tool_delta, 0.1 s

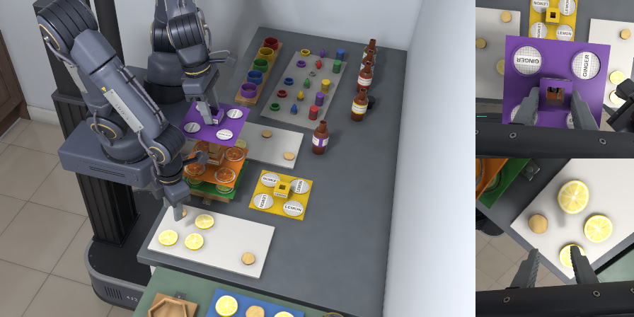R -146 953 792, 0 100 1, 56 1 -83, 42. L -52 772 950, 24 97 -7, -29 0 -96, 40. Camera 1876, 1 70 72, 100 -2 0

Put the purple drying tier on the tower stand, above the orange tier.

R500500500 L495500521499500500490
